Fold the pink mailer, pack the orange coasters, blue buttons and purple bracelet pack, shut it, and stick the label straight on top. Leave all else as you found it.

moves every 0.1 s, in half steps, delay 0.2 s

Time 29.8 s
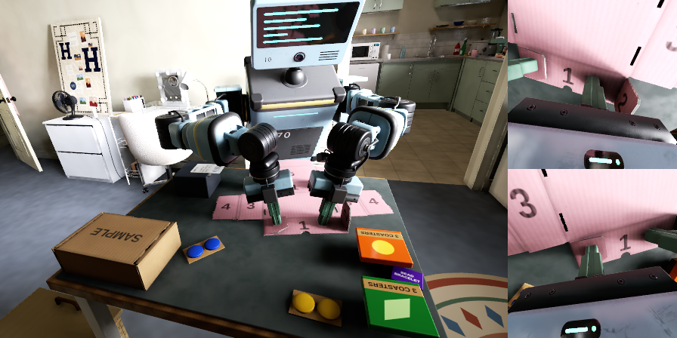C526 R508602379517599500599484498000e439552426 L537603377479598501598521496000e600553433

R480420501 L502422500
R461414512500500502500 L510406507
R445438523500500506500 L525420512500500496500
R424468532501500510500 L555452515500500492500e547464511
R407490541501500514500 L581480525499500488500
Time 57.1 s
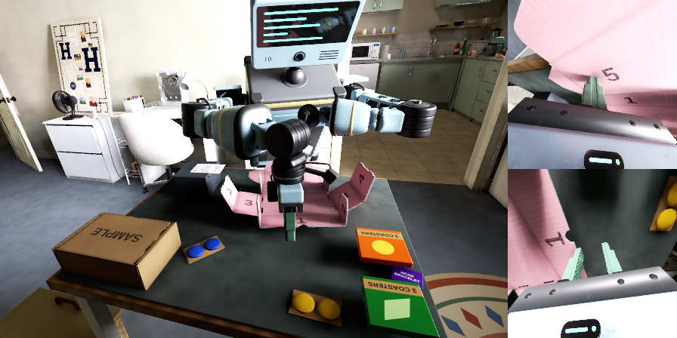C526 R514597361500599490496490401035e460543421 L518602447452585478561514422000e617556435

R505490552514498499500
R505502554514498501500
R505506554514498501500
R504486542
R502462534
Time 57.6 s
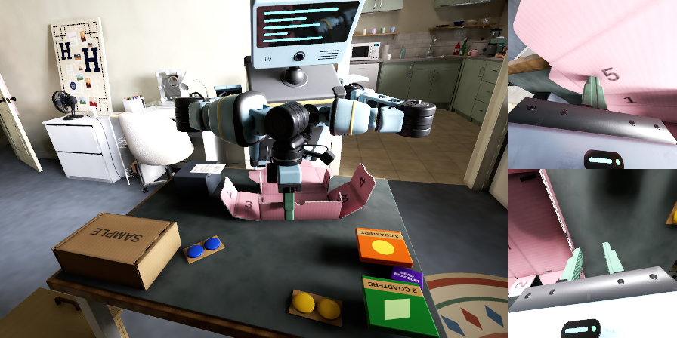C526 R514591372500600497496497400039e455540423 L518602447452585477561514422000e617556435

R502454536
R502454540
R501458546
R501460550e485472511
R503466556504500500500e483474513
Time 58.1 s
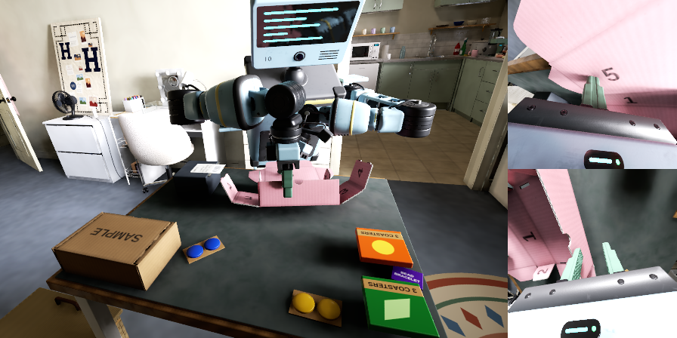C526 R515581383500600499497499400038e451535425 L518602447452585478561514422000e617556435

R502474560506500500500e483482511
R502482562e479488511
R502488562506498500500e481492509
R500496562506498500500e483490509
R501502558506500500500
